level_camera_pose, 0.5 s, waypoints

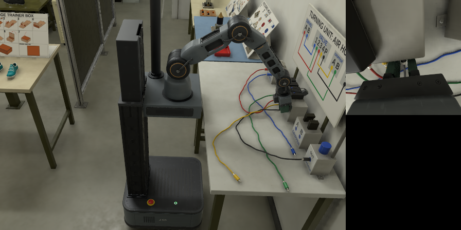R 596 933 1211, 27 96 0, -1 0 -100, 20. Base. Camera 1843, 2 63 77, 100 -3 0
R649733553527596500499500400020 B500500500

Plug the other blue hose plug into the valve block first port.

R647725551527596500494501400020
